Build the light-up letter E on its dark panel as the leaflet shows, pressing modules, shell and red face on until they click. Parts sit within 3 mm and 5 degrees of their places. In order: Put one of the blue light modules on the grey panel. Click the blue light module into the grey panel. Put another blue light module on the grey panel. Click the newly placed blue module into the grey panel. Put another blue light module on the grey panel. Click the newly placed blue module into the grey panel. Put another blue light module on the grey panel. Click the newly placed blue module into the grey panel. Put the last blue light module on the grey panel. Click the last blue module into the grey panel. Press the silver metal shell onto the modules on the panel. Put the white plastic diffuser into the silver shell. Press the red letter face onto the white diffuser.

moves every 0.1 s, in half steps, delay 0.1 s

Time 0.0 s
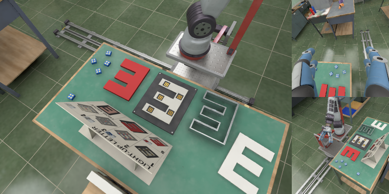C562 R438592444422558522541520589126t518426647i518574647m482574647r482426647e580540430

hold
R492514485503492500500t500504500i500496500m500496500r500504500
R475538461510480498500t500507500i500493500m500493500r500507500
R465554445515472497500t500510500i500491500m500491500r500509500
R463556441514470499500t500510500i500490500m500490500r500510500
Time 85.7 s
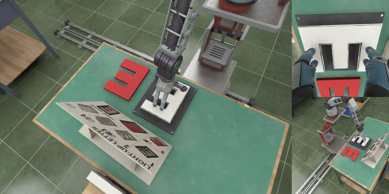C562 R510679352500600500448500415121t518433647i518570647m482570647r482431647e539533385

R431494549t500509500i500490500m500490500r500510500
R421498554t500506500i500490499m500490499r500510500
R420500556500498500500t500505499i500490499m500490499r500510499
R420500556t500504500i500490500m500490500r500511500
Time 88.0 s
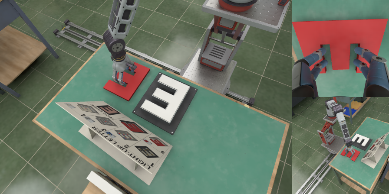C562 R459692387500600500449500414067t518458646i518542647m482541647r482459647e509553410

R500516500t500505500i500495500m500495500r500505500
R500508500t500505500i500495500m500499500r500501500
Rt500515497i500479495m500478495r500522495
Rt500530490i500458484m500458484r500542484
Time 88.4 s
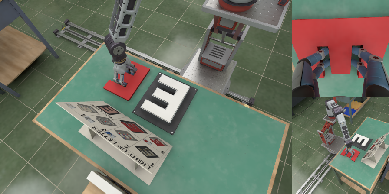C562 R459695387500600500449500414055t518465647i518535647m482536647r482464647e508555410

Rt500538484i500449474m500448474r500552474
Rt500533487i500454479m500453479r500547479
Rt500529490i500458483m500458483r500542483
Rt500526492i500462486m500462486r500538486
R507486495t500523494i500466489m500466489r500534489
R519462487t500522494i500467490m500467490r500532490
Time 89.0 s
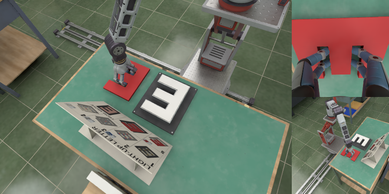C562 R459695387500600500449500414051t518467646i518534646m482534646r482467646e509554409

R536442475t500521494i500468490m500468490r500531490
R549432466i500469490m500469490
R563436456t500520495i500469491m500469491r500530491
R572452451
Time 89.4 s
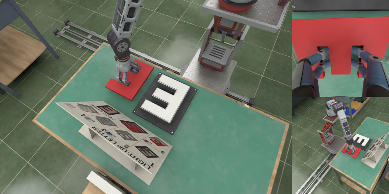C562 R468682381499600500449500414052t518466646i518534646m482534646r482467646e517540406

R578470447
R580484444500502497500
R583492444
R584498443
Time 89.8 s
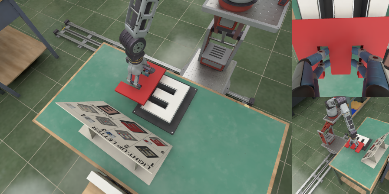C562 R487676368500600500449500414052t518466646i518534646m482534646r482466646e527534397

R584500443500502500500
R583504444
R576508449
R564514457
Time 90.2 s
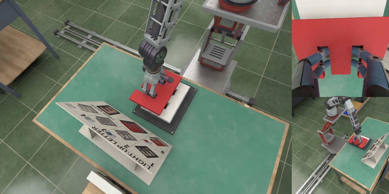C562 R505677355500600501448500415052t518466646i518534646m482534646r482466646e537532387

R543516470
R519508487
hold
hold
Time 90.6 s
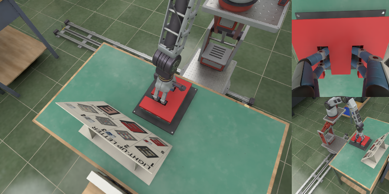C562 R511679352500600500448500415052t518466646i518534646m482534646r482466646e540533384

hold
hold
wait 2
R498508499
R498518499
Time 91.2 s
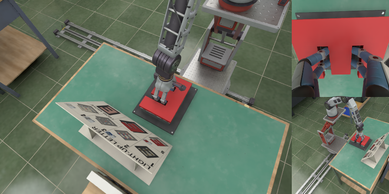C562 R511680351500600500448500415052t518466646i518534646m482534646r482466646e540534384

R500518500498500499500
R500514500
R499514502
R500514500
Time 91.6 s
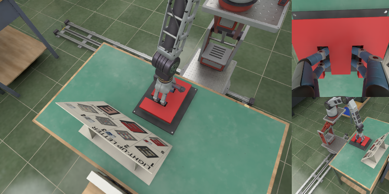C562 R511683351501600500448500415052t518466646i518534646m482534646r482466646e538537383

hold
hold
R500502500
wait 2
R500508500
R500516500
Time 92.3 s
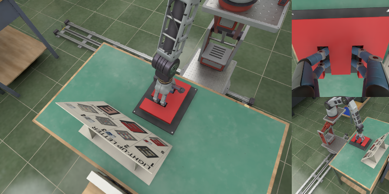C562 R510685351500600500448500415052t518466646i518534646m482534646r482466646e538537382

R500520500
R500524500
R502526501
R502526501t500523494i500469490m500468490r500533490
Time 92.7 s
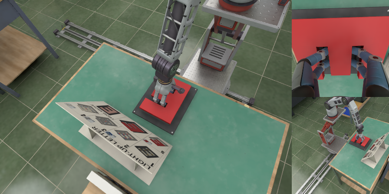C562 R510686351500600499448500415052t518466646i518533646m482533646r482466646e538538382

Rt500525493i500466489m500466489r500535489
R502522501m500465489r500536488
R502514501i500465488m500465488
R502504501
R502496501
